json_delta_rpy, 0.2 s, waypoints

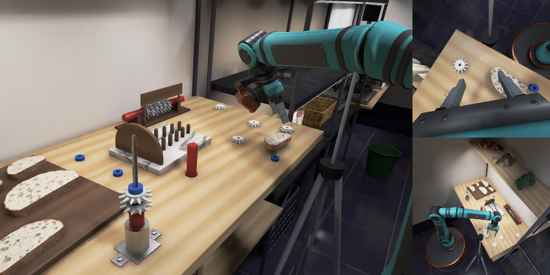R 431 -418 86, -40 -24 -89, -53 85 1, 73. Base. Camera 287 556 430, 34 -84 -42, -92 -40 6

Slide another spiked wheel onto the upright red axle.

{"arm": {"position": {"x": -13.0, "y": -59.2, "z": -18.0}, "rotation": {"roll": -0.5, "pitch": 0.0, "yaw": 11.8}}, "base": {"forward": -0.2, "left": 0.2, "turn_left": 0.0}}
